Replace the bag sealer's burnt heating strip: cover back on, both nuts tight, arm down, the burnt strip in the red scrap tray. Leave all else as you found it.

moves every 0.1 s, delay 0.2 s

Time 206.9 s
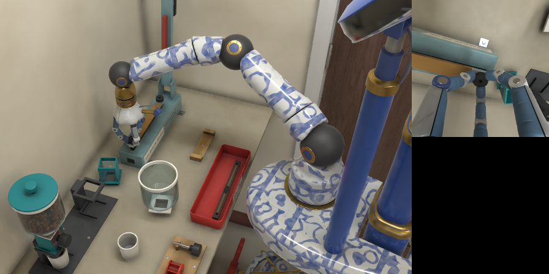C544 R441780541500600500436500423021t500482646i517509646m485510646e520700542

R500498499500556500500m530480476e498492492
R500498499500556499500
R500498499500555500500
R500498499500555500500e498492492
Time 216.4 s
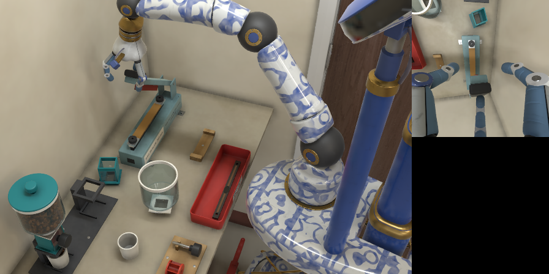C544 R443727546486599507436485576082t500450647i543525647m459524646e530669519

R490540476495499492500m499501500
R491542479496500493500m499501500
R494540484m499501500
R496536488
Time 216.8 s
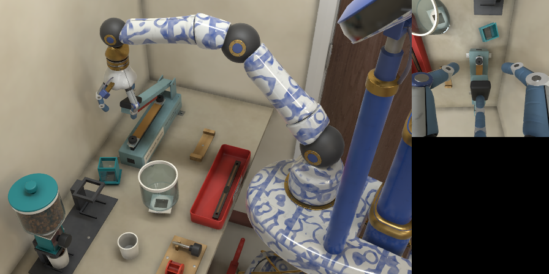C544 R439744535498600501435498576082t500450647i543525647m458524646e521676518

R498530491500500500500
R498523494
R498517496e498505504
R499513498
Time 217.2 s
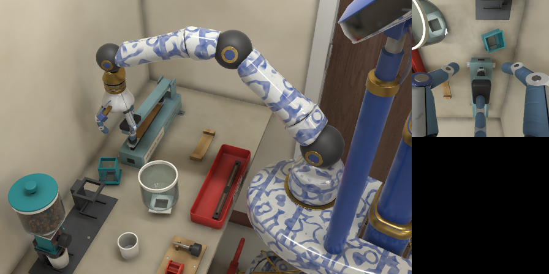C544 R437759530500600500435500576083t500450647i543525647m458524646e516681518

R500511499
R500511498
R500513498
R499515499m500500502
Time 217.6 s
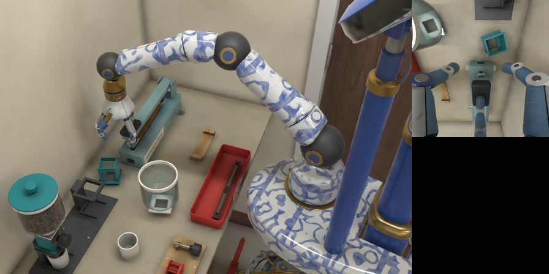C544 R437764529500600501435499576083t500450647i543525647m457525645e515682519

hold
Rm500500503
R500509500m500500503
R500508500m500500503
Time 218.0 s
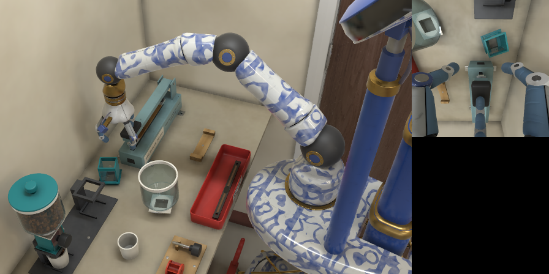C544 R437766528501600503435498576083t500450647i543525647m457525645e514683518

R500506500t500497500i502501500m497502503
R500500501t500492500i507504500m491505503
R501493502t500487500i512507500m484510502
R504483502t500488500i511506500m481511500
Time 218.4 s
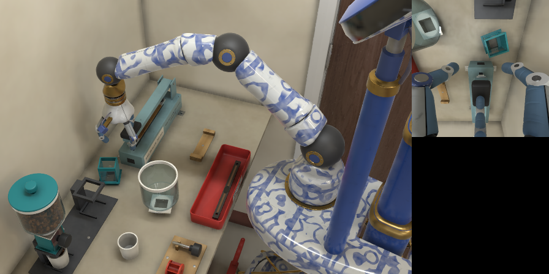C544 R437766528501600503435498576085t500449647i543525647m457525646e514683518

R507473500t500492500m490506499
R513466497m499500499
R518463494m503498499
R520462493m503498499
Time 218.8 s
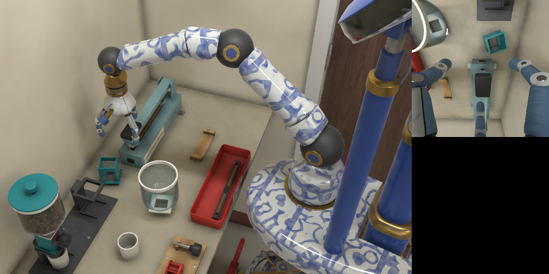C544 R439757528500600500435500576115t500436647i555532647m440535647e517680518

R518464494
R514472495
R510482496
R505491498
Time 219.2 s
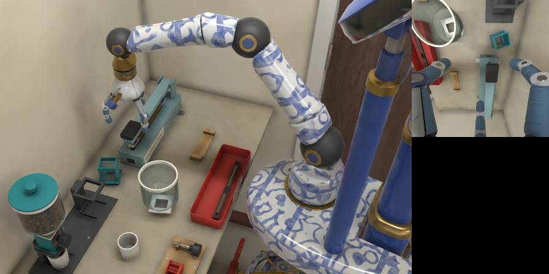C544 R447742526500600500435499576113t500436647i555532647m444532647e526670515

hold
hold
hold
hold
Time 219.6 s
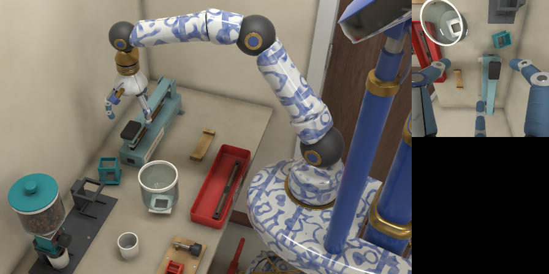C544 R449738525500600500435500576113t500436647i555532647m444532647e529668513

hold
hold
R500501500
hold
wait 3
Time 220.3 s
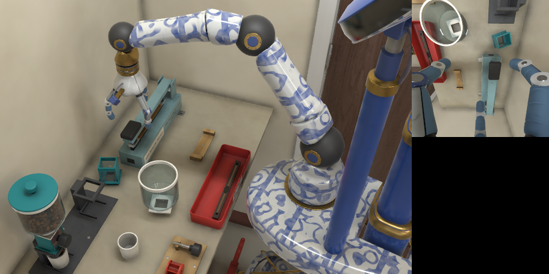C544 R449739525500600500435500576113t500436647i555532647m444532647e529668514

hold
hold
hold
hold
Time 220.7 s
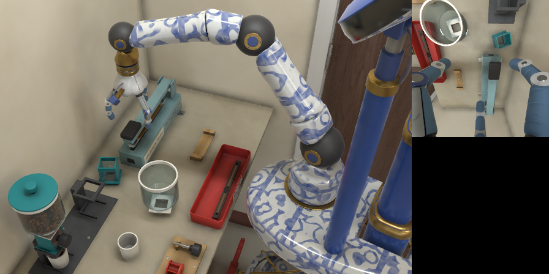C544 R449739525500600500435500576113t500436647i555532647m444532647e529668514

hold
hold
hold
hold
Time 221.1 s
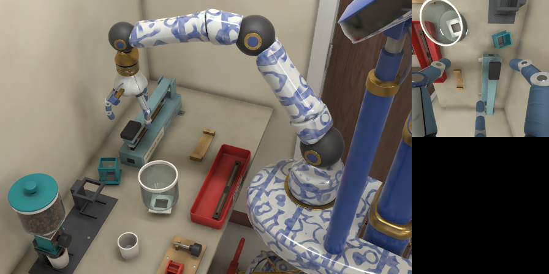C544 R449739525500600500435500576113t500436647i555532647m444532647e529668514

done
